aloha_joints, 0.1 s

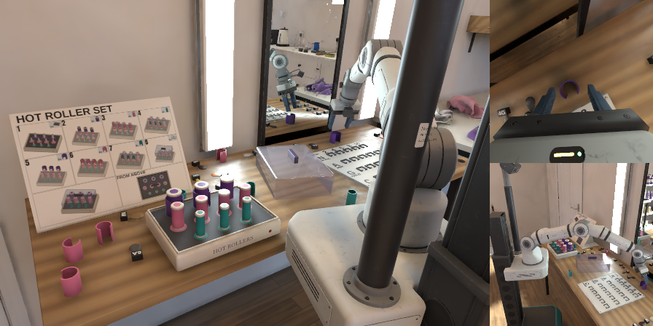R joints 21 66 49 7 46 -20, 821 -271 77, 35 -4 -94, -9 -100 1, 63. Torso joints 489. Base. Camera -446 467 533, 88 -23 -41, -24 -97 3
[0.367, 1.150, 0.856, 0.126, 0.795, -0.350, 0.57, 0.489, 0.000, 0.000, 0.000]

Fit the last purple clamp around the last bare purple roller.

[0.362, 1.148, 0.862, 0.116, 0.785, -0.309, 0.57, 0.489, 0.000, 0.000, 0.000]
